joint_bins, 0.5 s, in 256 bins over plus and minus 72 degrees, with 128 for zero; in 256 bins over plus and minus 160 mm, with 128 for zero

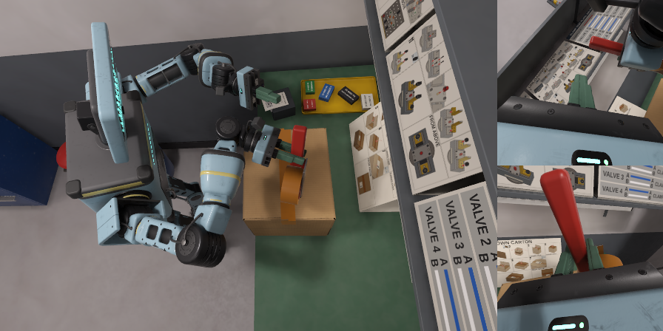R joints 138 37 -102 106 -138 102 -112, 560 -275 1399, 81 -56 -19, -47 -80 36, 22. L joints 102 15 -61 94 30 -30 -17, 545 -113 1458, 58 -78 22, -15 -37 -92, 0. Torso joints 504. Base. Camera 426 -611 2171, -1 42 -91, 95 -27 -13

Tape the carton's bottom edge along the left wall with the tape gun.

128 129 128 128 128 127 128 0 128 127 128 127 128 128 128 0 128 117 171 149
